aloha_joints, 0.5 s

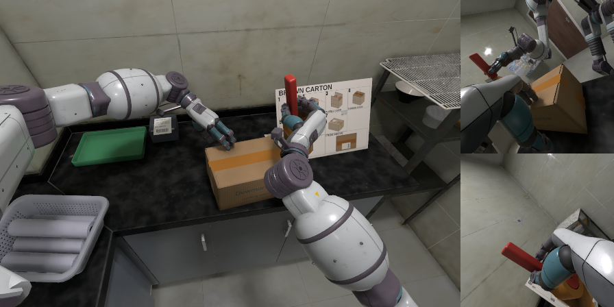R joints 45 18 -51 115 -43 -66 139, 740 52 329, 83 55 -11, 56 -79 23, 16, tips 22 41 153, 29 76 153, 4 78 154. L joints 87 51 -88 68 145 -76 -115, 714 285 133, 7 -40 -91, 36 86 -36, 91, tips 21 -2 153, 30 -113 154, 5 -113 154. Torso joints 525. Base. Head 20 46. Camera 156 27 701, 65 24 -72, 35 -94 0
[1.520, 0.892, -1.543, 1.185, 2.533, -1.325, -2.006, 0.76, 0.021, -0.002, 0.153, 0.030, -0.113, 0.154, 0.005, -0.113, 0.154, 0.788, 0.321, -0.882, 1.999, -0.757, -1.147, 2.417, 0.13, 0.022, 0.041, 0.153, 0.029, 0.076, 0.153, 0.004, 0.078, 0.154, 0.525, 0.000, 0.000, 0.000, 0.358, 0.799]

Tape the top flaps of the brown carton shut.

[1.525, 0.894, -1.551, 1.196, 2.509, -1.307, -2.004, 0.63, 0.021, -0.003, 0.153, 0.030, -0.102, 0.155, 0.006, -0.114, 0.154, 0.775, 0.254, -0.956, 1.992, -0.897, -1.191, 2.398, 0.01, 0.036, 0.075, 0.138, 0.030, 0.056, 0.146, 0.005, 0.064, 0.148, 0.524, 0.000, 0.000, 0.000, 0.357, 0.799]
